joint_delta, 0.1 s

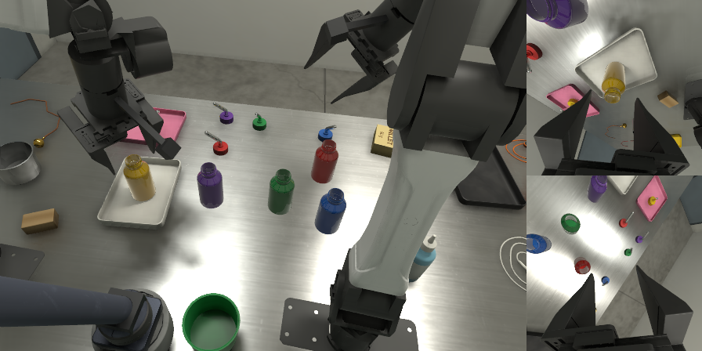R joints -2 11 77 84 61 33, 370 -208 217, 14 48 -87, 51 72 48, 70. L joints 49 1 106 75 104 103, 239 89 105, 16 18 -97, -80 60 -2, 72. Camera -131 -181 527, 66 8 -74, 17 -98 4

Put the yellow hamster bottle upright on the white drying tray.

L500460458549500499500
